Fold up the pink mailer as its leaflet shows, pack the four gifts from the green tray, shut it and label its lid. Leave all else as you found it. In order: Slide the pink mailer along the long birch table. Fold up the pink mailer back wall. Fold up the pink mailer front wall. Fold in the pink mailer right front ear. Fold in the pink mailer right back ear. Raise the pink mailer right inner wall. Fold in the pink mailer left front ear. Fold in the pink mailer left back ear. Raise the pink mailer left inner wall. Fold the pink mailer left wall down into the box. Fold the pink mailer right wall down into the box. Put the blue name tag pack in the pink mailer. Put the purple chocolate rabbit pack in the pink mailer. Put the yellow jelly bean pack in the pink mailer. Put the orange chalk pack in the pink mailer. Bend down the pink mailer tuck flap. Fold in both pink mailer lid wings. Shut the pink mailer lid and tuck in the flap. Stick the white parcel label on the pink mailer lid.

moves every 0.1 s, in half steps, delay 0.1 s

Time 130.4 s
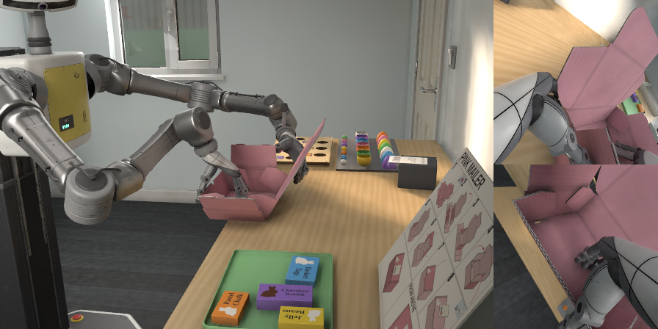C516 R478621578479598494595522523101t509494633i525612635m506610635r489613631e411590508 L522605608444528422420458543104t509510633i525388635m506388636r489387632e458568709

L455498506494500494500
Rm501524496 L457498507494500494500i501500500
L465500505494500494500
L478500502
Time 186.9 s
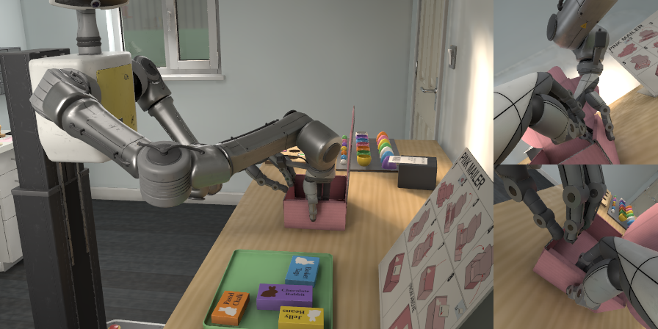C516 R538618539500600497517503599005t517543633i526564635m507564634r489564630e457571482 L522599545573567485435575513005t517460634i525439635m507439636r489438631e465618637

R498500503t493511496r500499500 L499500502
Rt493511496 L507506499
Rt493511496 L517514498
Rt493511496 L517518498
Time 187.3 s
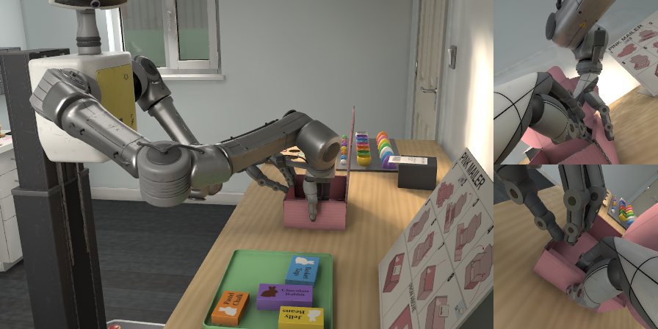C516 R538618539500600497517503599005t517543633i526564635m507564634r489564631e457571482 L524601544573567485435575513005t517460634i525439635m507439636r489438631e466618637

Rt493511496 L512520500
Rt493511496 L504520500
Rt493511496 L502520501
Rt493511496 L499518502
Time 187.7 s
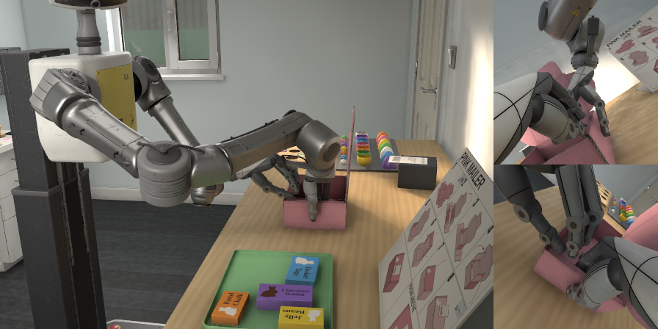C516 R538618539500600497517503599005t517543633i525564635m507564634r489564631e457571482 L525605544573566485435575513004t517459634i525439635m507439636r489438631e465619638

Rt493511496 L501522503t499503501
Rt493511496 L502524501t499506502
Rt493511496 L503526502t498510503
Rt493512496 L504522500t497515504e504500505
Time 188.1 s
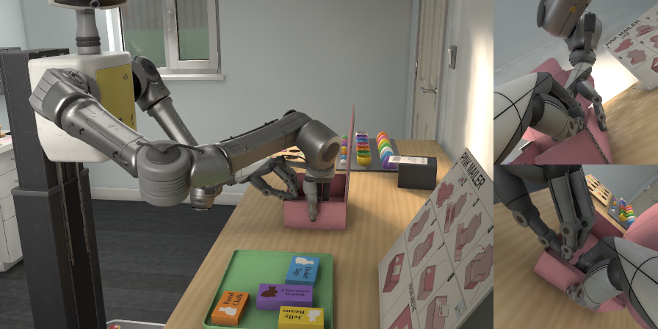C516 R538618538500600497517503599005t517542633i525564635m507564633r489564631e457571482 L525607544573566484435575513000t519449631i525438636m507439636r489438631e464620639

Rt493512496i499494498 Lt496519506
Rt494512496 Lt496523506
Rt494513495m500499500 Lt495525507
Rt494513495 Lt495528506
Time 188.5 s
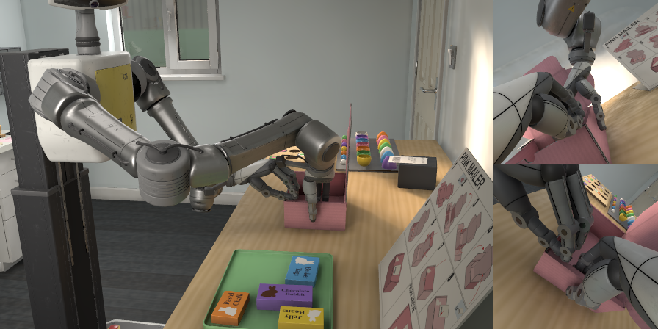C516 R538618538500600497517503599006t517542633i525564635m507564633r489564631e457571482 L524608544573566484435575513000t519448630i526437636m507439636r489438631e465619639

Rt494513495 Lt494530507
Rt494510496i499495498 L506518501t494532506
Rt498504499i500498500m500499500 L506524501t494534506
R500498504t500499500i501500500m500500499r500501500 L506534501t494536506
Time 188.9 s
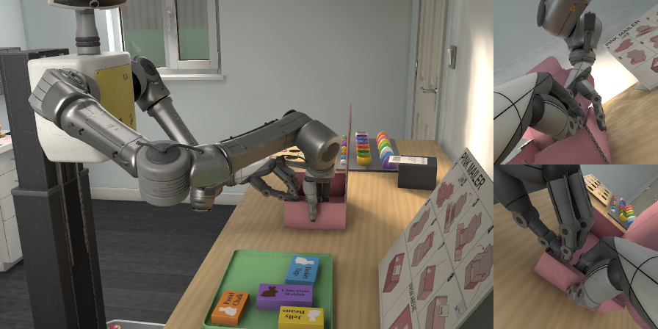C516 R538618538500600497517503599006t517542633i525564635m507564634r489564631e457571482 L525608544573566484435575513000t519449631i526438636m507439636r489438631e465619639

Ri500501500m500501500 L506534501t493539506
Rm500502500r500502500 Lt492543507
Rt500501500i500502500 Lt492545507
R500500500t500500499i500503500m500503500r500503500 L507530499503500502500t492546506
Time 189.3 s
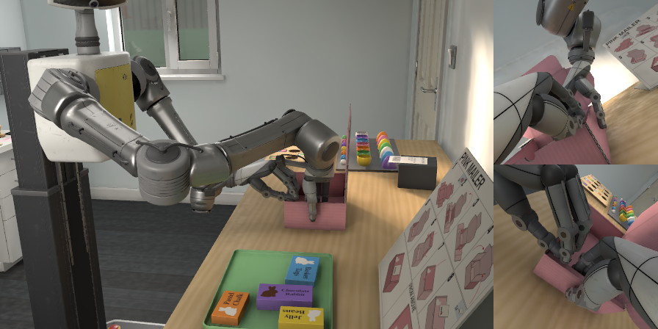C516 R538618539500600497517503599010t517539634i525565635m507566634r489565631e457571482 L524608544574566484435575512000t519448631i526437636m507439636r489438631e464620639

Rt499494500i500506500m500506501r500506500
Rt499491500 L507530499
Rr500504501
Lt492547506
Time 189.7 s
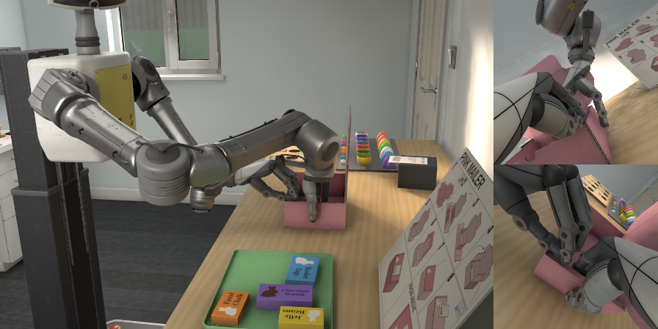C516 R538618539500600497517503599023t516532634i525571635m507571635r489571631e457571482 L524608544573566484435575512000t519448631i526437636m507439636r489438631e464620639

hold
Ri499500500
hold
hold
L510516499
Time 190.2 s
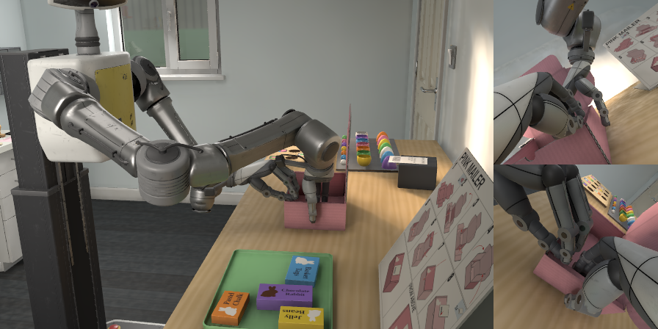C516 R538618539500600497517503599026t515530634i525571635m507572635r489572631e457571482 L524608544573566484435575512000t519448631i526437636m507439636r489438631e464620639

L513498498
L508474498
L500456500t494538502e515486490
L485454503t496525500e512488491
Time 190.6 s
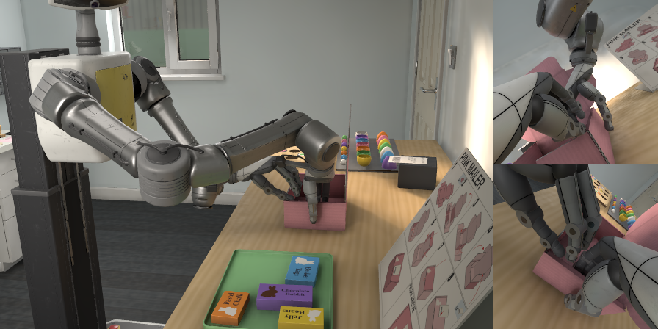C516 R538618539499600497517503599026t515530634i525571635m507572635r489572631e457571482 L526604544573567485434574513021t514476638i525439635m507439636r489438631e466618637

L474456508t499506499
L476470509t503480499
L488486505t505472498
Lt504476498
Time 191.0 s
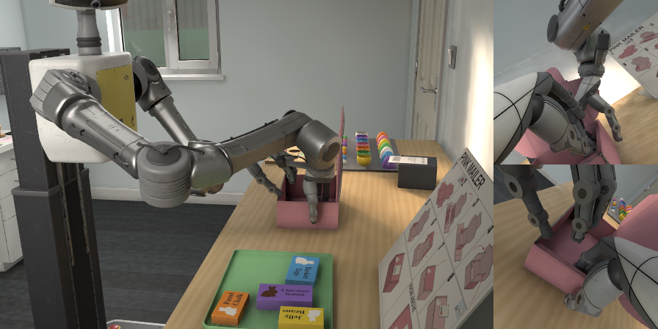C516 R538618539500600497517503599026t515530634i525571635m507572635r489572631e457571481 L522597545573567485435574514024t513479637i525439635m507439636r489438631e466618636

Lt502487498
hold
hold
hold
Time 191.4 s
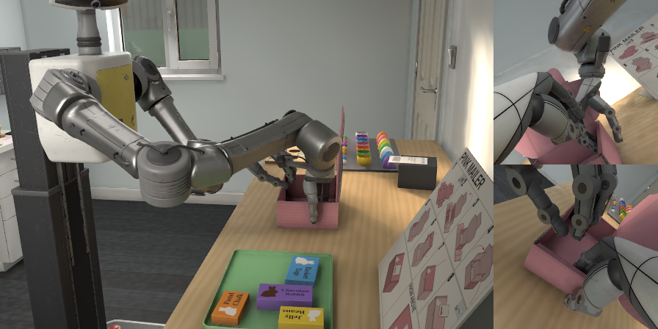C516 R538618539500600497517503599026t515530634i525571635m507572635r489572631e457571482 L523597544573567485435574514006t517461634i525439635m507439636r489438631e466617636

R495498504 L497498505
R495498504
hold
hold
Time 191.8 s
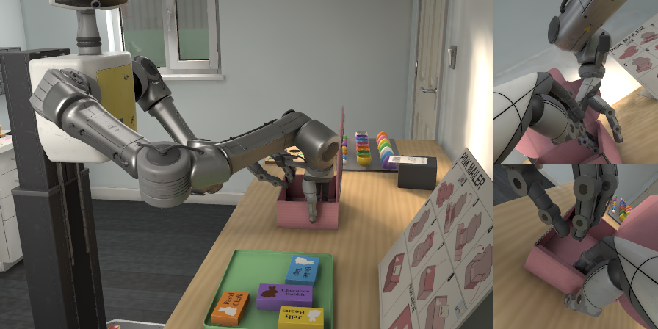C516 R538618539500600497517503599026t515530634i525571635m507572635r489572631e457571481 L522597545573567485435574514006t517461634i525439635m507439636r489438631e466618636

R499490502t499497500i500504500m499504500r500504500 L496488519
R499480502t499493500i500507500m499507500r500507500 L494474538500502500500
R496464502t498490500i500510500m500510500r500510500 L495460569502506504500e514502552
R494450503t498489500i500511500m500510500r500510500 L501456595508514507500e524498583
R494426503t498489500i500511500m500511500r500511500 L512466615514530512500e534488626
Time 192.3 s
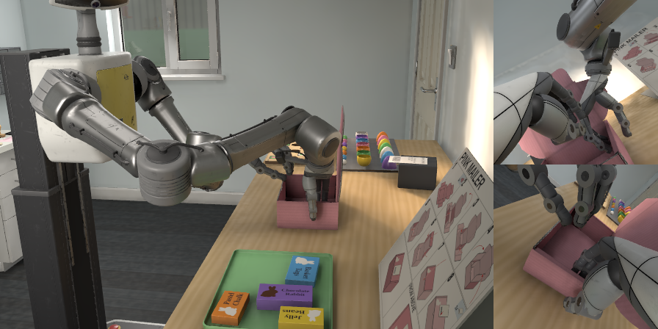C516 R538613539500600497517503599043t514521634i525580635m507581635r489581632e457568480 L522591554571568483434573517006t517461634i525439635m507439636r489438631e469618646

R492412498500506500500t498490500i500511500m500511500r500511500 L525480625520546521500e544470665
R482424476499522497500t498491500i500509500m500510500r500510500 L532488626526558524500e549440692
R466454446499542495500i500506500 L531490624527562525500e547404704
R454478416498564492500 L530492621527562525500e539368711
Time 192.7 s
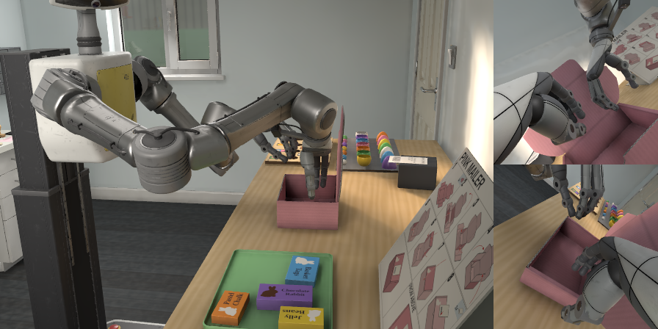C516 R535598536501600496527503596069t512509634i525593635m507594635r489594632e452562472 L526588578553580474436559549006t517461634i525439635m507439636r489438631e477607683

R447492399498578492500 L531492619528562528500e524334700
R451502389499588493500 L531494615526558527500
R460506388499592493500 L533492608524554527500
R476510385499596493500 L534494602523550525500
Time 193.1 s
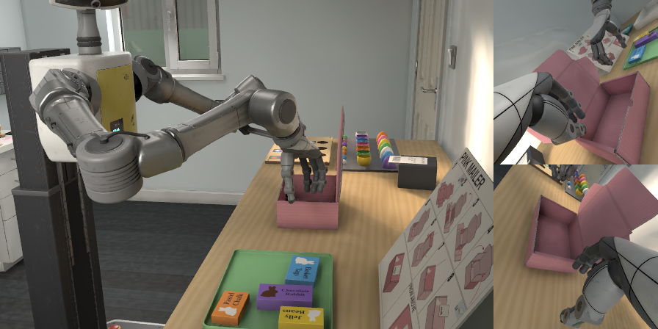C516 R526597515504600494574501567072t511507634i525595635m507596635r489596632e428561457 L531588602527593474456536582006t517461634i525439635m507439636r489438631e480572718

R491514382499598495500 L533492595519546523500
R501516393498590496500 L526492575515536518500
R505514411499576497500 L517496551511526513500
R504528429499562497500 L509498528507514508500
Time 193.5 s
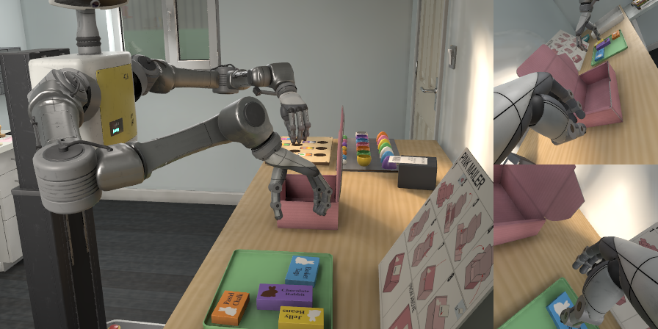C516 R525599495503600492599498515072t511507634i525595635m507596635r489596632e420563454 L535587618508598480477521595006t517461634i525439635m507439636r489438631e479553725

R502546439498552499500
R500558459497536501500 L501498503
R500558479497518501500
R499542495
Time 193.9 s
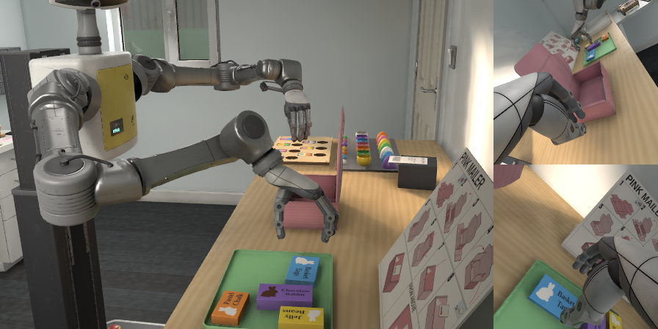C516 R525608482501600491597497477072t511507634i525595635m507596635r489596632e419571456 L536587622504598483482518597006t517461634i525439635m507439636r489438631e480551725

hold
hold
hold
R499500502
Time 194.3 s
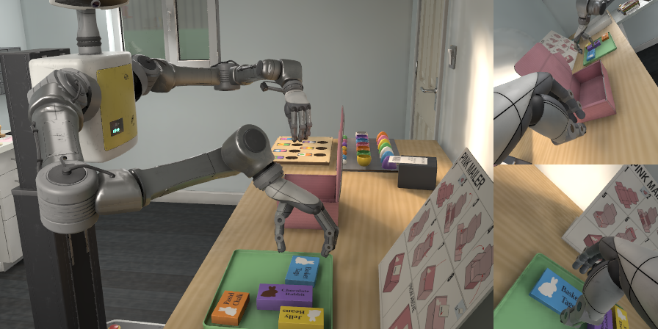C516 R525612481501600491597497476072t511507634i525595635m507596635r489596632e419573456 L536587622503598483482518597006t517461634i525439635m507439636r489438631e480551725

hold
R500500500 L498498499
R501500498 L498498499
hold
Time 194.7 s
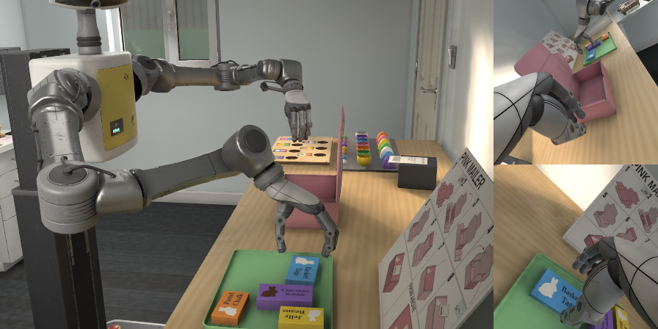C516 R526612481501600491597497476072t511507634i525595635m507596635r489596632e419573456 L536587621503598483482518597006t517461634i525439635m507439636r489438631e480552725

hold
hold
R496510500
R496524500500498500500
R496536500
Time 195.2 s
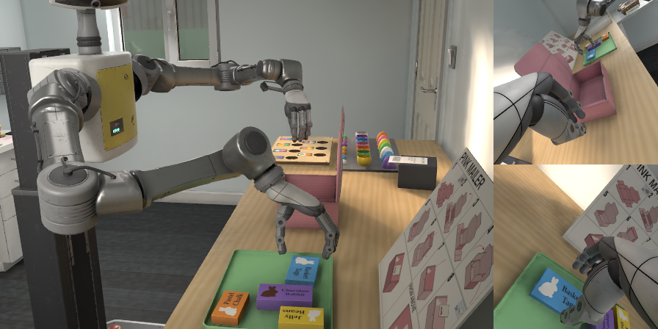C516 R526614481500600491597497476072t511507634i525595635m507596635r489596632e419573457 L536587621503598483482518597006t517461634i525439635m507439636r489438631e480552725

R497540501
R497536501
R499526502
R497512501
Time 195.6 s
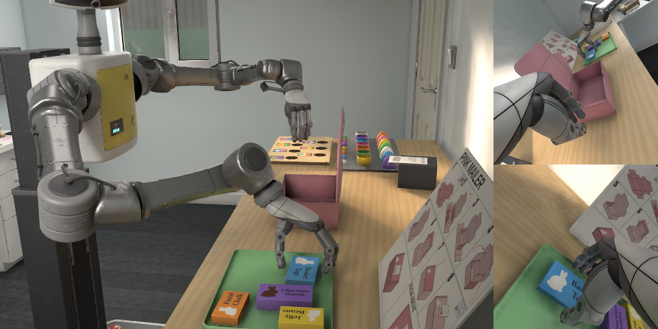C516 R526622481500600491597497477072t511507634i525595635m507596635r489596632e418578458 L536587621503598483482518597006t517461634i525439635m507439636r489438631e480552725

R497504501
hold
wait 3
R497496501
hold
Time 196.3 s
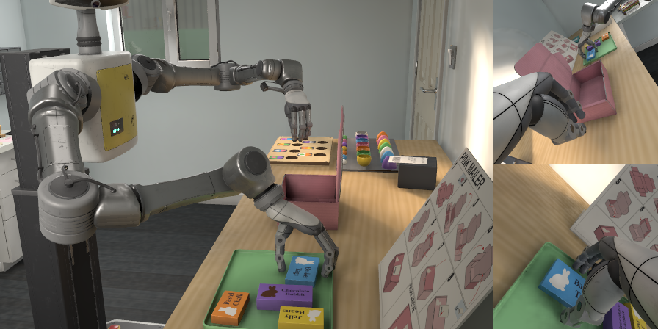C516 R526623481500600491597497477072t511507634i525595635m507596635r489596632e417578458 L536587621503598483482518597006t517461634i525439635m507439636r489438631e480552725

hold
R498498499
hold
Rt500503500i500498500m500498501r500499500
Rt501506500i500495500m500495501r500496500
R497500501i500495500m500495500
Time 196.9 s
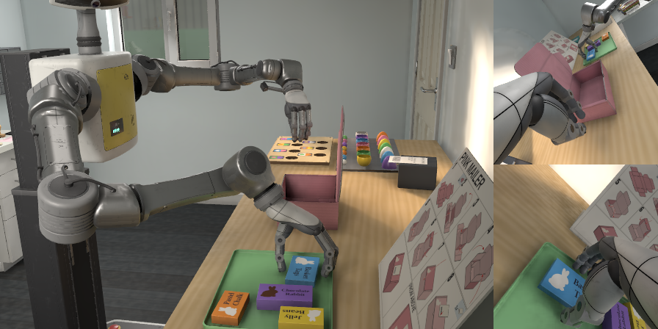C516 R525623481500600491597497477069t512509634i525594635m507594635r489595632e417578458 L536587621503598483482518597006t517461634i525439635m507439636r489438631e480552725

Rt501505500i500495500m500495500r500495500
R499502502t501504500i500495500m500495500r500495500
Rt501504500i500495500m500495500r500495500
Rt501504500i500495500m500495500r500495500
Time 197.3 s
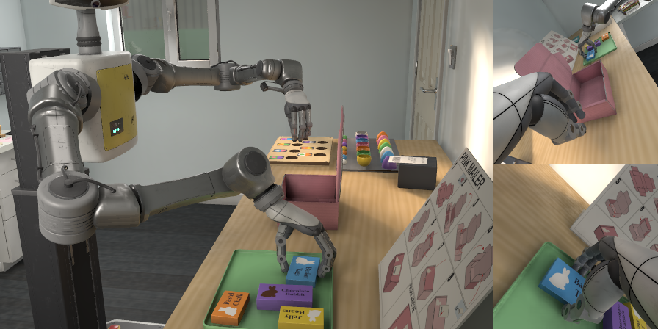C516 R525623481500600491597497477056t513514634i525587635m506587635r489588632e417578458 L536587621503598483482518597006t517461634i525439635m507439636r489438631e480552725

Rt500499500i501500500m500495500r500495500
Rt500504500i500499500m500499500r500495500
R497498501t500509499i500497499
R497494501t501514499i499494499m500499499r500499500
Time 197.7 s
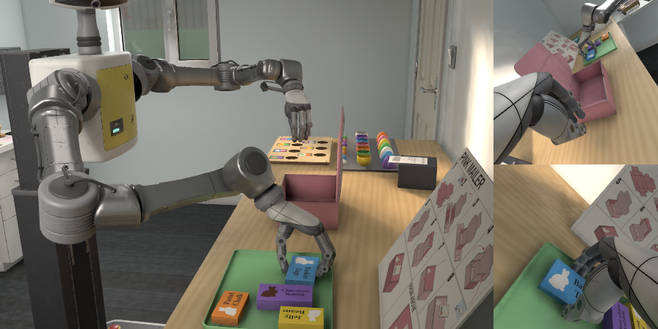C516 R526623481500600491597498477056t513514634i525586635m506585636r489584632e417578458 L536587621503598483482518597006t517461634i525439635m507439636r489438631e480552725

R497474501t501512499m500498499r500498499
R497448501t501512499i500493500m500496499
R499422502501498498500t501512499
R499406511501492498500t500512499r500498500
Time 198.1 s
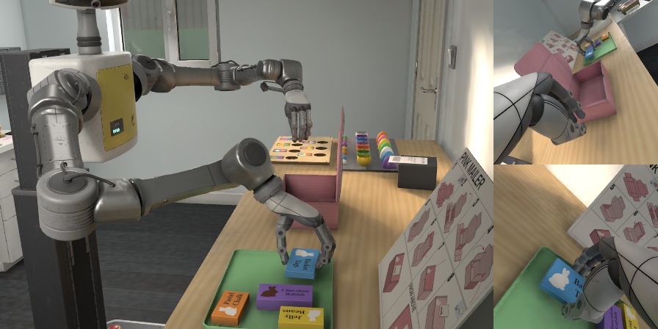C516 R525614481501600491597497478053t513515634i525585635m506585635r489584631e418574457 L536587621503598483482518597006t517461634i525439635m507439636r489438631e480552725

R497410530499476502500t501512498
R495426553499456502500t501512498
R494454568501442503500t500512498
R493480581501434503500t500512499
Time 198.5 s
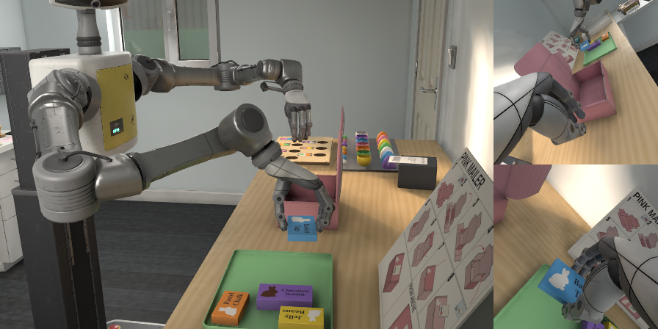C516 R525600490502600491600498504053t513516634i525585636m507585635r489585631e420565454 L536587621503598483482518597006t517461634i525439635m507439636r489438631e480552725

R494494603501418503500t500512499
R499500624501406503500t500512499
R509500641502404501500t500512499
R520502650503410499500t500512499
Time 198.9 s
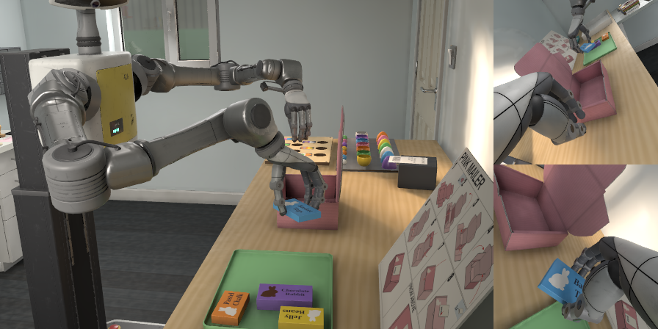C516 R525599510505600492584500554053t513515634i525585636m507585635r489585631e424563455 L536587621503598483482517597006t517461634i525439635m507439636r489438631e480552725

R529504650504418500500t500512499
R534504646504428500500t500512499
R534504634503436499500t500512498
R529504615504444498500t500512498
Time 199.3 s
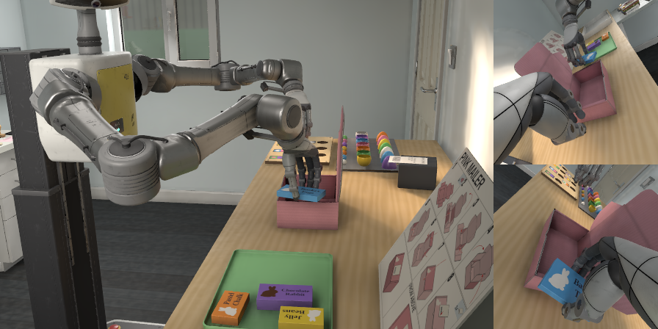C516 R531601540508600497543499590053t513515634i525585636m507585635r489585631e444564467 L536587621503598483482517597006t517461634i525439635m507439636r489438631e480552725

R520502585504458498500t500512499
R513500558503472499500t500512499
R505498528t500512499 L497498498
R500498509501496498500t500512499
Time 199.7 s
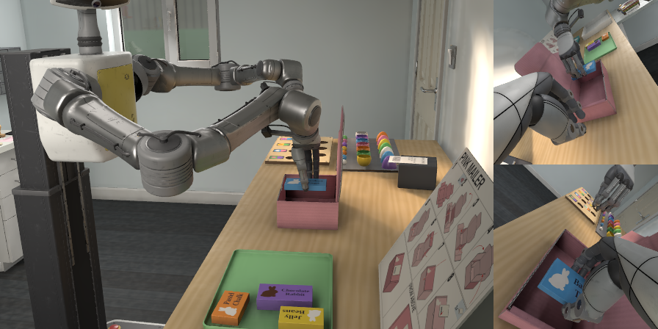C516 R535601556509600501517497599053t513515634i525585636m507585635r489585631e458565480 L536587622503598483482518597006t517461634i525439635m507439636r489438631e480551725

Rt500512499
Rt500512499
Rt500512499
Rt500512498
Rt500512498
R498498496t500512499
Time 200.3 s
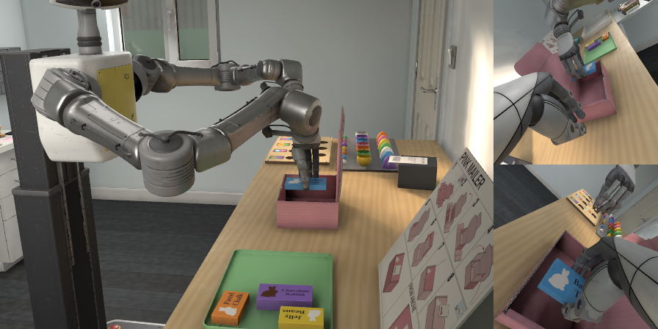C516 R535601557509600502516497599053t513515634i525585636m507585635r489585631e459566481 L536588621503598483482518597006t517461634i525439635m507439636r489438631e480552725

Rt500512499
Rt500512499
Rt500512499
Rt500512499
R498510499t500512499
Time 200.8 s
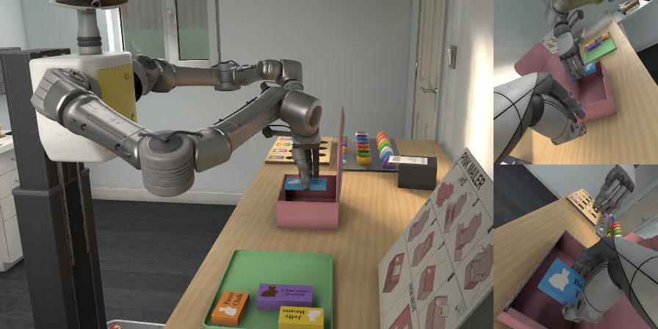C516 R535601556509600502516497599053t513515634i525585636m507585635r489585631e459566481 L536587621503598483482518597006t517461634i525439635m507439636r489438631e480552725

R497532498t500512499
R497558498t500512499
R498574499t500512498
R497576501t500512498e494534510
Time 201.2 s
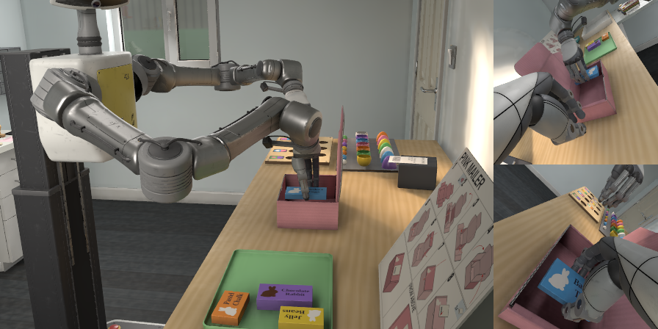C516 R535610556509600502516497599053t513515634i525585636m507585635r489585631e458569481 L536587621503598483482518597006t517461634i525439635m507439636r489438631e480552725

R497562501t500512499i499493499
R496544500t500512499
R497528498t500512499
R497516498t500513499
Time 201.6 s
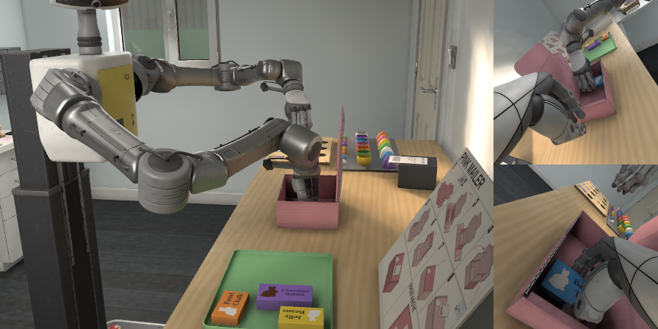C516 R535622556509600502516497599053t513515634i525584635m507585635r489584631e456575483 L536587621503598483482518597006t517461634i525439635m507439636r489438631e480552725

R498508499t500513499
Rt500512499
Rt500512499
Rt500512499m500497500
Rt500506500i500497500m500498500r500499500
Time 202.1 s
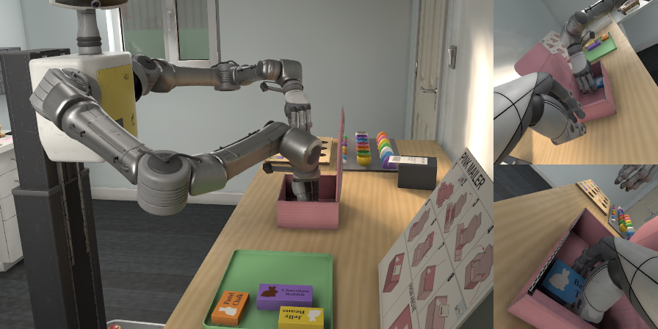C516 R535623556509600501516497599053t513515634i525584635m507585635r489584631e456576483 L536587621503598483482518597006t517461634i525439635m507439636r489438631e480552725

R497498498t500501500i500500501m500500499r500500501
Rt500499500i500501500m500501500r500501500
Rm500501500
Rt500499500i500501499m500501500r500501499
Rt500499500i500501500m500501500r500502500
R497484501t499495500i500505500m500505500r500505500
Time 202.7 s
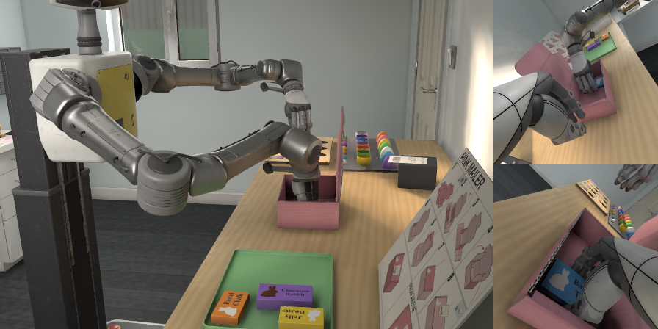C516 R535623556509600501516497599057t512513634i525587635m507587635r489586631e456576483 L536587621503598483482518597006t517461634i525439635m507439636r489438631e480552725

R496462500i500505500r500506500
R496434500t500497500
R496412500t500500499
R492400491t500501500
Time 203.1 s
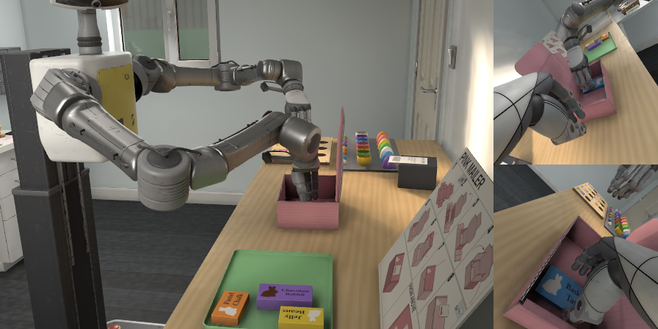C516 R535612556510600501517497599066t512509634i525591635m507591635r489592631e457571481 L536587621503598483482518597006t517461634i525439635m507439636r489438631e480552725

R486400469
R477424427499500502500
R468460378497498501500
R460490344e429478432
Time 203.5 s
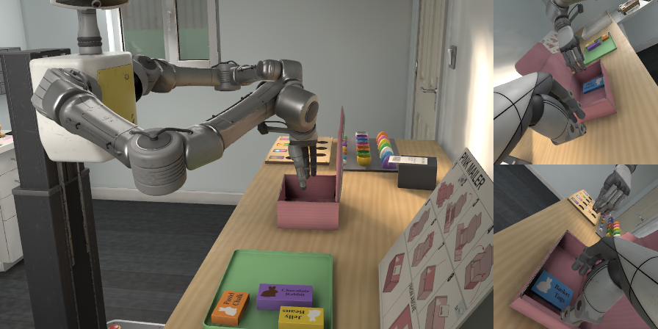C516 R531597543510600500516498599065t512510634i525592635m507591635r489592631e451562472 L536588622503598483482518597006t517461634i525439635m507439636r489438631e480552725

R457500333496498502500e425474434
R455502332
R456504335499498502500
R455508332
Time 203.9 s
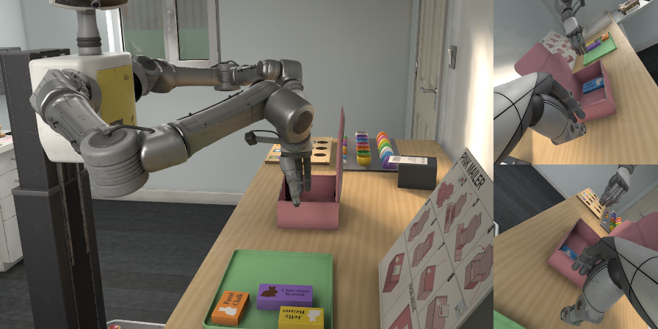C516 R524597513509600499515499599065t512510634i525592635m507591635r489592631e439558462 L536587621503598483482518597006t517461634i525439635m507439636r489438631e480552725

R457510333
R457510333502498501500
R456510335e468484484
R456522346502498501500e483486490
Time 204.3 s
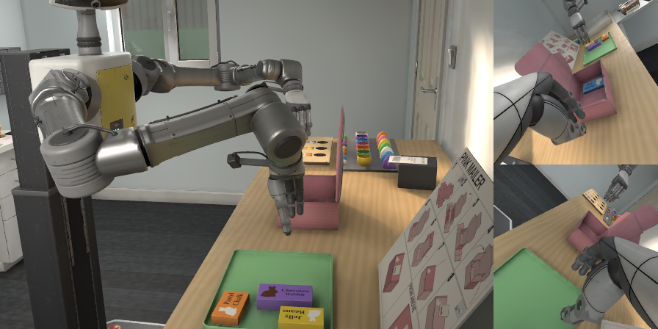C516 R516598479510600501514497599065t512510634i525592635m507591635r489592631e426556454 L536587621503598483482518597006t517461634i525439635m507439636r489438631e480552725

R463540364
R472556404
R485560450
R493548484
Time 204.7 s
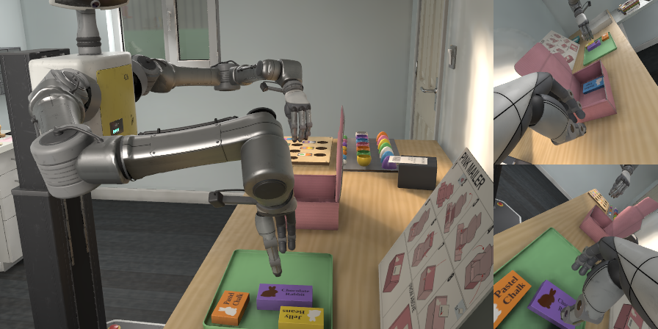C516 R510607455510600503513496599065t512510634i525592635m507591635r489592631e422555453 L536587621503598483482517597006t517461634i525439635m507439636r489438631e480552725

R497524498
hold
hold
hold
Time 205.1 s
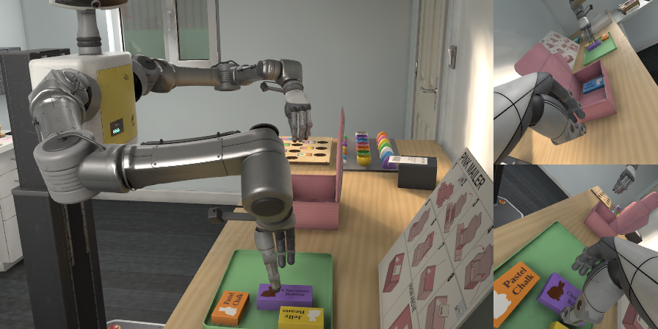C516 R509611454509600502513497599065t512510634i525592635m507591635r489592631e423558454 L536587621503598483482518597006t517461634i525439635m507439636r489438631e480552725

hold
hold
R500498504
hold
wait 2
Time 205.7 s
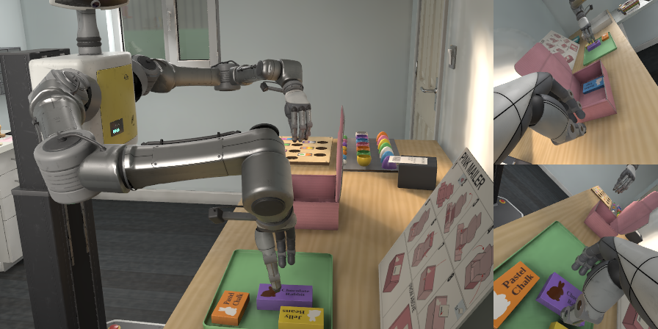C516 R510611454509600502513497599065t512510634i525592635m507591635r489592631e423558454 L536587621503598483482517597006t517461634i525439635m507439636r489438631e480552725

R497510501t500498500i500502500m500502500r500502500
R497524501
R499536502
R500540500500502500500
R499536502
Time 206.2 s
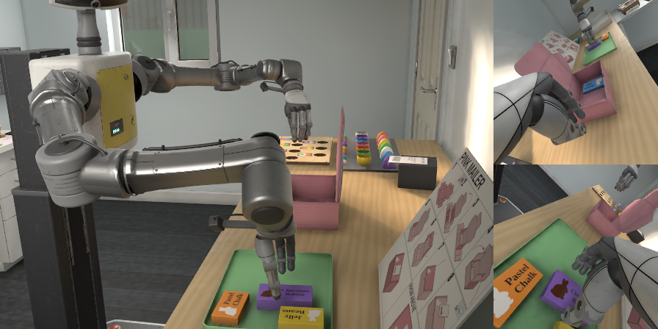C516 R510617454509600502513497599069t512508634i525593635m507593635r489594631e424561455 L536587621503598483482517597006t517461634i525439635m507439636r489438631e480552725

R497526501
R497524501
Rt500501500
R497522498
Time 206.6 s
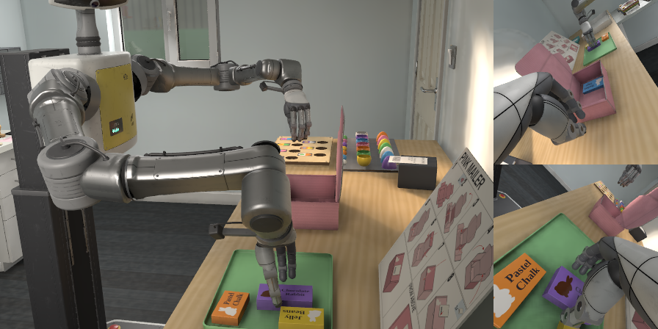C516 R510619454510600499514499599070t511507634i525593635m507593635r489594631e423562455 L536587622504598483482518597006t517461634i525439635m507439636r489438631e480552725

Rt500502500
Rt501503500i500498500m500498500r500498500
R497522498t501506501i500495500m500495500r500495500
Rt501507501i500495500m500495500
